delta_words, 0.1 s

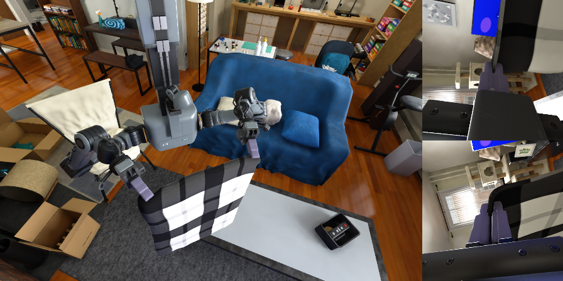R -163 528 245, 72 18 -67, -12 98 13, 7. L 189 527 412, 12 21 -97, -2 98 21, 3. Base. Camera 1310, 4 74 67, 100 -5 0

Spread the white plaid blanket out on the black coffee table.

R left 1 down 1 tipaway 0 close 7 L right 0 tipaway 0 close 2 B500500566
